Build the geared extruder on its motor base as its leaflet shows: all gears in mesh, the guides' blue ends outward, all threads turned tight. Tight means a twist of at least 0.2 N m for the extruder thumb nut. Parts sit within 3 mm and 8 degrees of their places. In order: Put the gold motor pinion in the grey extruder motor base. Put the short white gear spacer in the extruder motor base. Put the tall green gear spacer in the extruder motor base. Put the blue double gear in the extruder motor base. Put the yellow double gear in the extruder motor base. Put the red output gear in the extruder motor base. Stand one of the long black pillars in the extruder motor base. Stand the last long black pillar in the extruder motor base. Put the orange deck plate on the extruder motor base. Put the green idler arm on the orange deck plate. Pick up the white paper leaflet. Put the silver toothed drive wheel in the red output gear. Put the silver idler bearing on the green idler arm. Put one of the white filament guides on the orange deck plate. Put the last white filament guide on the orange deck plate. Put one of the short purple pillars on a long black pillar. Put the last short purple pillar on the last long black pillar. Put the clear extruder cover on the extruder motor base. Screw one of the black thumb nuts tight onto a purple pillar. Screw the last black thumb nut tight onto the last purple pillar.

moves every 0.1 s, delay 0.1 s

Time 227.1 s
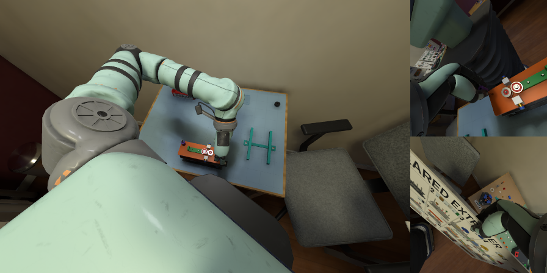C563 R629548191450587504586550494000t513533603i518542605m504543604e585526139 L500621292497600498505502600006t514471604i520454606m505451605e440569345 E539558

L499504499
L499504500
L499505500
L499505499
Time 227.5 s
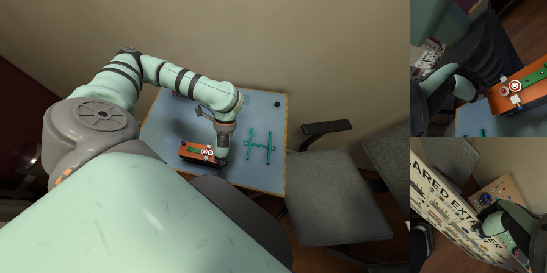C563 R629548191450587504586550494000t513533603i518542605m504543604e585526139 L500623292497600498505502600006t513472604i520454606m505452605e440571345 E539558

L499504499
L499504500
L499504500
L499504499
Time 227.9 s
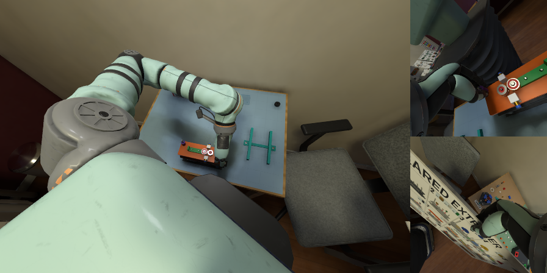C563 R629548191450587504586550494000t513533603i518542605m504543604e585526138 L500626292497600498505502600006t513472604i520454606m505452605e439573344 E539558

L499505499
L499504500
hold
hold
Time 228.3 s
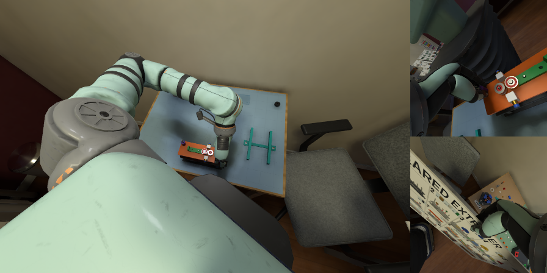C563 R629548191450587504586550494000t513533603i518542605m504543604e585526138 L500628292497600498505502600006t513472604i520454606m505452605e439574344 E539558

Lt500487496i499507498m500506498
L499500500t500495499i499503499m500502499
Lt500501500i500499500m500499500
L499499499t500501500m500499500
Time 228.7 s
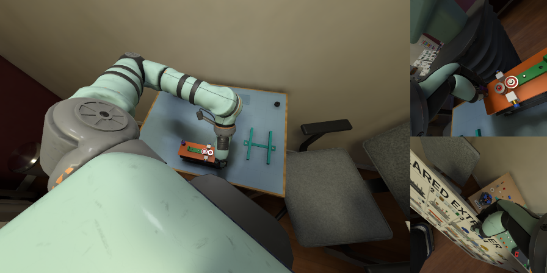C563 R629548191450587504586550494000t513533603i518542605m504543604e585526139 L500628292497600498505502600008t513473605i520454606m505451605e439574344 E539558

Lt500502500i500498500m500498500
L499498500t500502500i500498500m500497500
L499488500t500505500i500494500m500494500
L499478501500499500500t500505499i499490499m500494500
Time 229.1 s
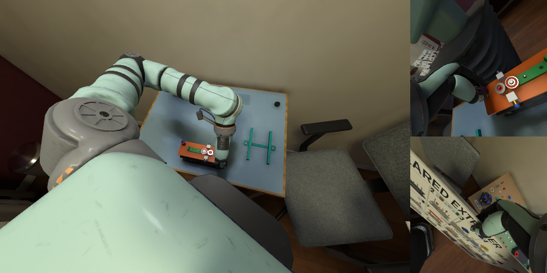C563 R629548191450587504586550494000t513533603i518542605m504543604e585526139 L500627292497600498505502600013t513475605i520451606m505449605e439574344 E539558

L500475507500494499500t500503499i500492499
L501477513501490499500t500501500i500495500
L502484516501488499500i500499500m501499500
L503491517501487498500
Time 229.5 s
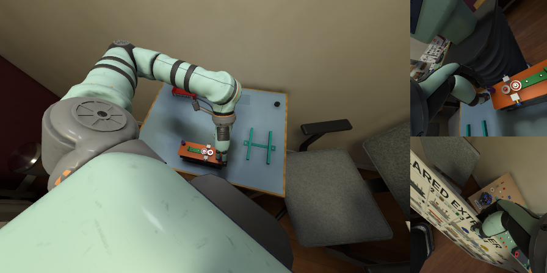C563 R629548191450587504586550494000t513533603i518542605m504543604e585526139 L501617296498600499494501600023t513479604i520443605m505444605e437566346 E539558

L502495514501489499500t500499500
L501497510500492499500
L500498505500496499500
hold
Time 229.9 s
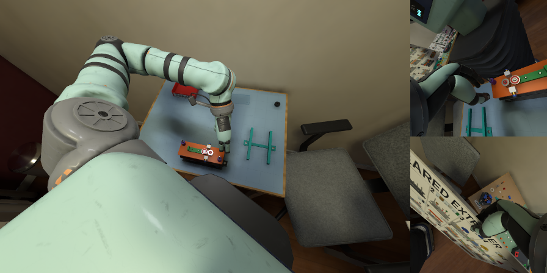C563 R629548191450587504586550494000t513533603i518542605m504543604e585526139 L502615301500600500479500598022t513478604i520443605m506443605e432563345 E539558

L499499500
hold
hold
Lt500503501i500495502m500503499
Lt499513502i498485502m499513489
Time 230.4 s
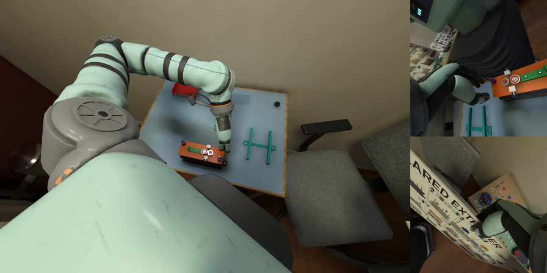C563 R629548191450587504586550494000t513533603i518542605m504543604e585526139 L502615301500600500479500598022t513478604i520443605m506443605e431563345 E539558

Lt499524501i497474501m499520474
Lt500528498i494473497m499516464
Lt501522497m501508469
Li496492497m501502484
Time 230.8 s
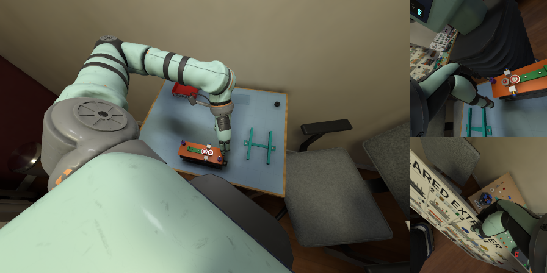C563 R629548191450587504586550494000t513533603i518542605m504543604e585526139 L502615301500600500479500598049t512502605i516417606m504463575e431563345 E539558

Lm501501494
Lm500500497
hold
L499499501500498500500t499498501i499503501
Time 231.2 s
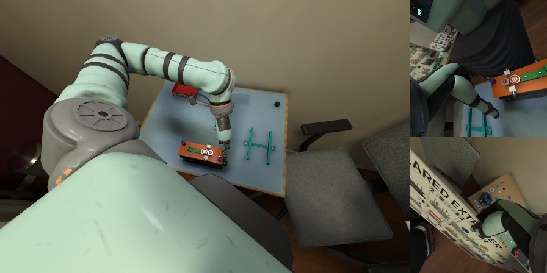C563 R629548191450587504586550494000t513533603i518542605m504543604e585526139 L502615301500600500479500598059t513510603i513414605m505464563e431563345 E539558

L501502509500491500500t499493501i499505499
L503506518500482500500t500490498
L505509526500473500500t500489495i500503498
L507512531500468500500t501492496i500503496
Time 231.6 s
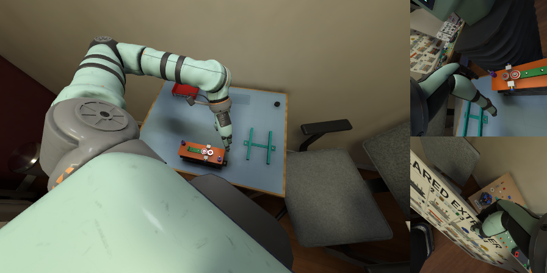C563 R629548191450587504586550494000t513533603i518542605m504543604e585526139 L504617307500600500460500592050t512504603i512420605m505463563e428562344 E539558

L507513534500466499500t501496502i500504501m500500499
L507512535501465499500t498509502i500501498m500500499
L507512534501465500500t499506500i500501497m501500500
L508512534500465500500m500500501
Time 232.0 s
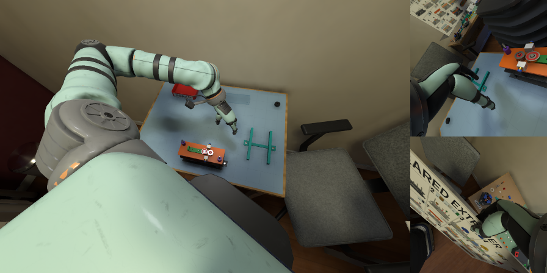C563 R629548191450587504586550494000t513533603i518542605m504543604e585526138 L508624322499600500420500559043t513499606i512423603m505463562e421562341 E539558

L508512534501465499500t500500496
L508513534501465499500t500497495i500499500
L508512534501464499500t500494500i500505500m500500499
L508512534501464499500t500501500i500500499m500500499
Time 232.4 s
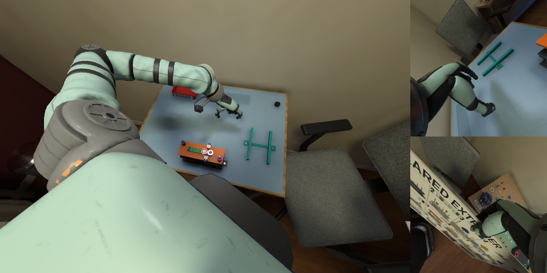C563 R629548191450587504586550494000t513533603i518542605m504543604e585526139 L512630337499600499400499510043t513499602i513423600m505463563e419564340 E539558

L508512534501465500500t500499498i500499500
L509512534501465500500t500496498i500502500
L509513534501464499500t500500498i500499500
L508513535501464499500t499501498m500500501
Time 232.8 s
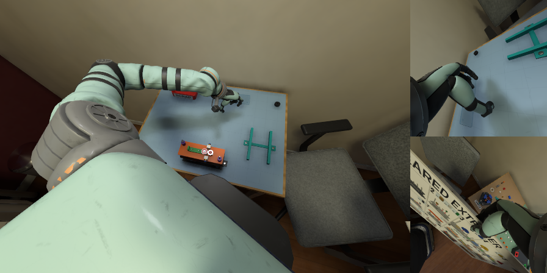C563 R629548191450587504586550494000t513533603i518542605m504543604e585526139 L516636353500600499410499457039t513496601i513425600m505463562e422573338 E539558

L508512534501465500500t500502498
L508512534501465500500
L508512534501465500500i500499500
L508512532501466500500
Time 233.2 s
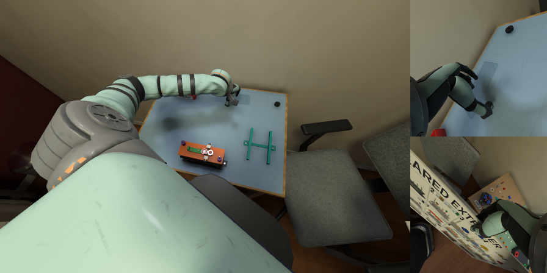C563 R629548191450587504586550494000t513533603i518542605m504543604e585526138 L520643370500600499450499413041t513497599i513424600m505463563e435588335 E539558

L507509526501472500500
L505506518501480500500
L502502509501489500500
hold
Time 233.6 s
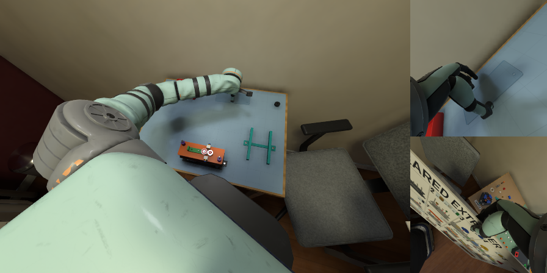C563 R629548190450587504586550494000t513533603i518542605m504543604e584526138 L522647378500600499479499402041t513497599i512424600m505463563e445593334 E539558

L499498500
L499498500501500500500
hold
L500500500
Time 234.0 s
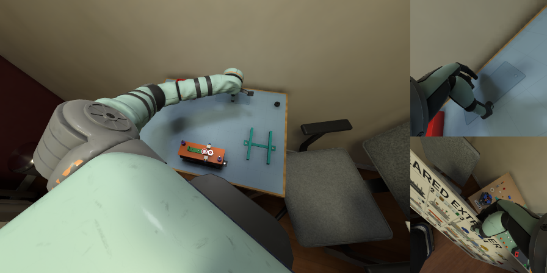C563 R629548190450587504586550494000t513533603i518542605m504543604e585526138 L522646379500600500480500402041t513497599i512424600m505463563e446593334 E539558

L500505500
L499510500
L499511500
L499510500
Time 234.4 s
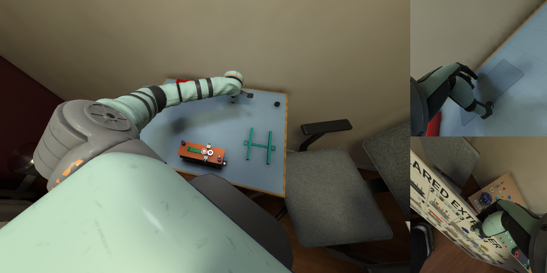C563 R629548190450587504586550494000t513533603i518542605m504543604e584526138 L522650379500600500480500402042t513497599i512424600m505463563e447594333 E539558

L499505499
hold
Lt500501500
hold
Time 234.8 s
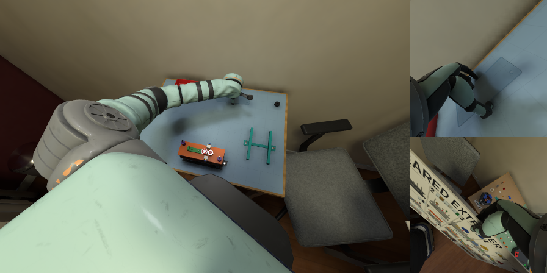C563 R629548190450587504586550494000t513533603i518542605m504543604e585526139 L523652379500600500480500402041t513497599i512423600m505463563e447595333 E539558

Lt500499498i500503497
L498501500t500496494i500505494
L498502500
L499501500t500496495i500504494
L499500500t500496497i500504497
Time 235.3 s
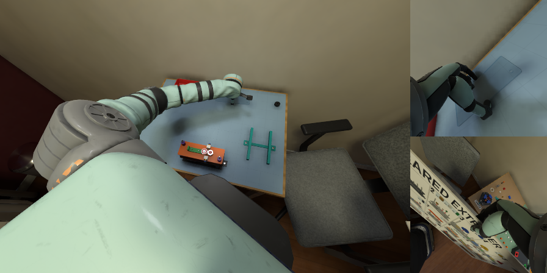C563 R629548190450587504586550494000t513533603i518542605m504543604e585526138 L522653379500600500480500402036t513494594i513428595m505463563e447595333 E539558

L499500500t500497499i500501501m500500499
L499501499t500494499i501503501m500500498
Lt500494499i501506501m500500497
L499501500i501506500
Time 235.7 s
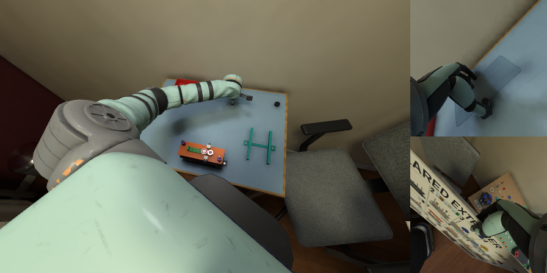C563 R629548190450587504586550494000t513533603i518542605m504543604e585526139 L523653379500600501480501402033t513491592i512428593m505463562e447595333 E539558

Lm500500497
hold
Lm500500497
hold
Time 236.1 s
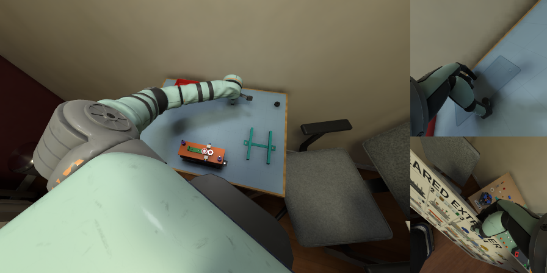C563 R629548191450587504586550494000t513533603i518542605m504543604e585526139 L523653379500600501480501402033t513491592i512428593m505463558e448595333 E539558

hold
L499499500m500500497
L499496500
L499494500
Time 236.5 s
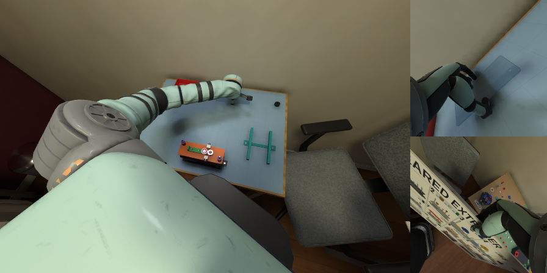C563 R629548191450587504586550494000t513533603i518542605m504543604e585526139 L523652379500600500480500402033t513491592i513428594m505463555e447595332 E539558

L498493499500502500500i501507499m500499498
L495491493500508500500
L492489486500516500500
L487484477500526500500e466481507
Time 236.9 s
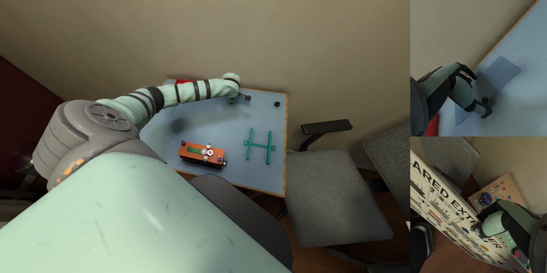C563 R629548190450587504586550494000t513533603i518542605m504543604e584526138 L521650376500600500471500404033t513491592i513428594m505462553e444594333 E539558

L483479471500534500500e458471508
L482478468499538500500
L482478467499539500500
L482477467499539500500
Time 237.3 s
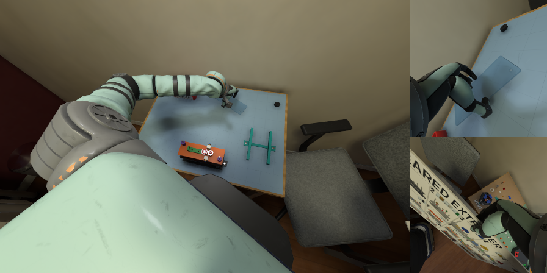C563 R629548191450587504586550494000t513533603i518542605m504543604e585526138 L515642364500600501427500431033t513491592i513428594m505462553e428584336 E539558

L483477467499539500500
L483477467499538500500
L482479467499538500500
L482480468499539500500
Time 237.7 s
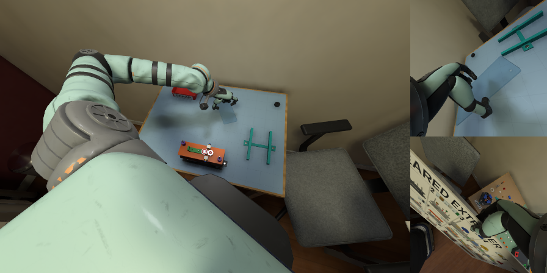C563 R629548191450587504586550494000t513533603i518542605m504543604e585526139 L506631347500600501400500491033t513491592i513428594m505462553e415561338 E539558

L483482468499539500500
L483484468498538500500
L483486467498539500500
L483487467499539500500
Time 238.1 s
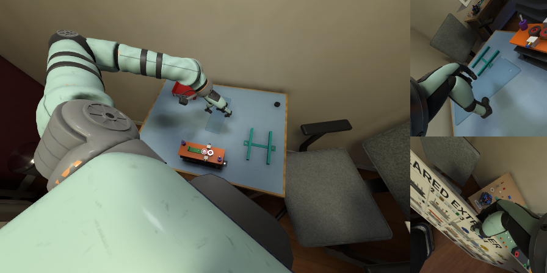C563 R629548191450587504586550494000t513533603i518542605m504543604e585526139 L499625333500600500412500548033t513491592i513428594m505462553e413554338 E539558

L483488467499539500500
L483490467499539500500
L483491467499539500500
L483491467499539501500
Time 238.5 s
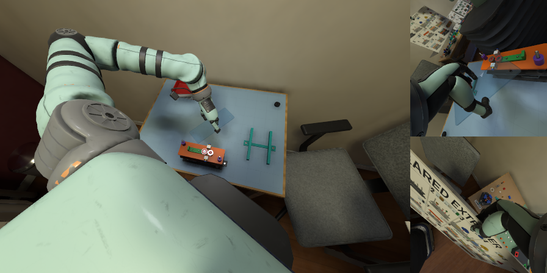C563 R629548191450587504586550494000t513533603i518542605m504543604e585526139 L492620319501600500454500589033t513491592i513428594m505462553e415554339 E539558

L482491467499539501500
L483491467499539500500
L484493469500536500500
L487502477500527501500
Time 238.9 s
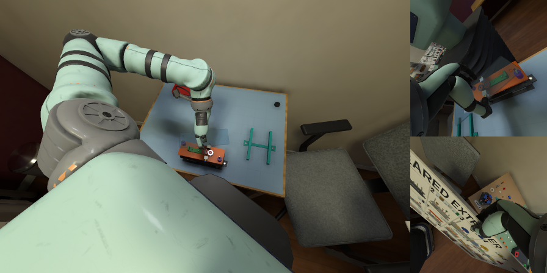C563 R629548191450587504586550494000t513533603i518542605m504543604e585526139 L485618306500600499504501600033t513491592i513428594m505462553e419556341 E539558

L492510486500517501500
L496508493500508500500
hold
hold
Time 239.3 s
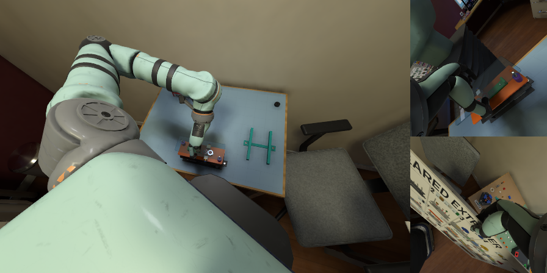C563 R629548191450587504586550494000t513533603i518542605m504543604e585526139 L482621301500600499525501597033t513491592i513428594m505462553e424561343 E539558

hold
L499499500
L498501501501499501500
L498503501
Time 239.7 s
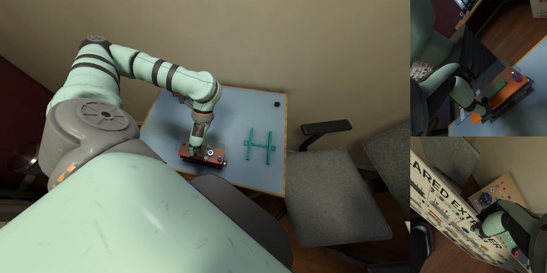C563 R629548191450587504586550494000t513533603i518542605m504543604e585526139 L482621301499600500525500597033t513491592i513428594m505462553e424561343 E539558

L499504500500499500500
L499504499
L498504499
L498503500
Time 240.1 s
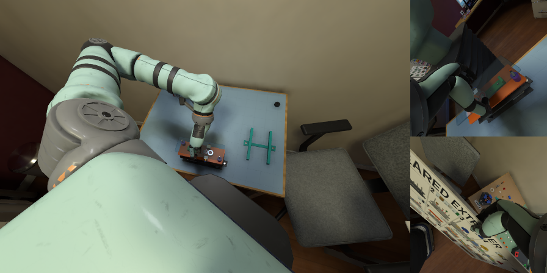C563 R629548191450587504586550494000t513533603i518542605m504543604e585526139 L482623301499600500524500597033t513491592i513428594m505462553e424562342 E539558

L499501500
Lt500496499i500503498
Lt500502500i499498499m500501509
Lt500503500
